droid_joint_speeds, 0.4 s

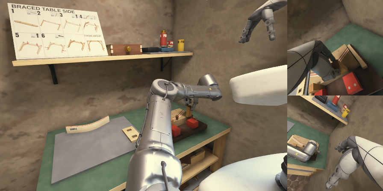R joints 137 79 -73 69 -80 112 -156, 469 -323 560, 0 0 -100, 100 0 0, 104, tips 9 -10 133, 25 112 135, 7 113 135, -11 113 131. L joints 112 9 -88 68 73 -87 102, 707 -185 155, 6 2 -100, -94 -32 -6, 10, tips 16 -32 133, 17 -68 135, 7 -49 68, -11 -47 60. Torso joints 592. Base. Camera -45 267 525, 93 -18 -32, -20 -98 -3

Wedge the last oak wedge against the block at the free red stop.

[0.00, 0.00, 0.00, 0.00, 0.00, 0.00, 0.00, 0.00, 0.000, 0.000, 0.000, 0.000, 0.000, 0.000, 0.000, 0.000, 0.000, 0.000, 0.000, 0.000, -0.11, -0.03, -0.04, 0.00, -0.06, 0.03, 0.08, 1.00, 0.000, 0.000, 0.000, 0.000, 0.000, 0.000, 0.000, 0.000, 0.000, 0.000, 0.000, 0.000, 0.000, 0.000, 0.000, 0.000]
